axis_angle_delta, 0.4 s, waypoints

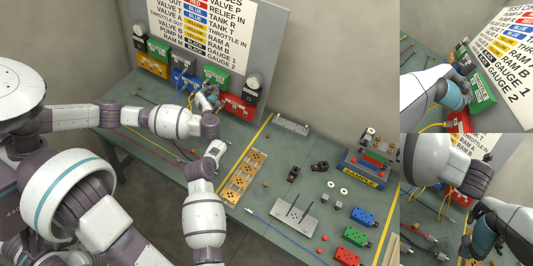R 575 -334 936, 35 1 -94, 94 3 35, 19, tips 24 31 134, 26 85 135, 9 55 92. L 826 -159 1020, 97 -3 -24, -1 -100 7, 0, tips 25 -57 150, 36 -66 154, 9 -55 149. Base. Camera -68 -651 2067, 50 32 -80, 56 -83 2

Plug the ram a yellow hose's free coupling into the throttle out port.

right position: 0.1 0.0 0.0; rotation: 0.26 0.97 -0.01 0.1; thumb: 0.0 0.0 0.0; index: 0.0 0.0 0.0; middle: 0.0 0.0 0.0
left position: 0.8 0.0 -0.4; rotation: 1.00 0.07 0.01 7.2; thumb: 0.2 -2.8 -1.5; index: -0.6 1.7 -0.8; middle: -0.2 0.7 -0.4
base: 0.0 0.0 0.0
